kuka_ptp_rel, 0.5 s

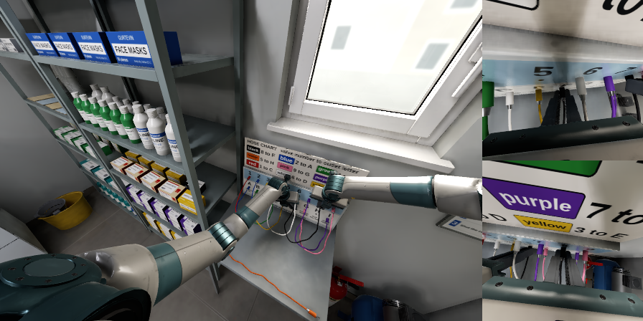R joints 91 22 -125 87 -117 51 -90, 735 -153 1005, 41 -5 -91, -13 -99 0, 12. L joints 36 -3 -25 64 25 -68 20, 753 -34 914, 36 -39 -85, -12 -92 38, 12. Torso joints 932. Base. Camera 135 31 1670, 73 29 -61, 37 -93 0

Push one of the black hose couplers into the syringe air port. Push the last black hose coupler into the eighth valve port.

R: PTP_REL {A1 0.43, A2 0.47, A3 -0.02, A4 1.73, A5 -1.00, A6 0.65, A7 1.38}
R: GRIP(0.5)
L: PTP_REL {A1 -0.80, A2 0.24, A3 -0.15, A4 1.96, A5 -0.39, A6 -0.74, A7 0.58}
L: GRIP(0.2)
SET_base({forward 0.5, left 0.0, turn_left 0.01})
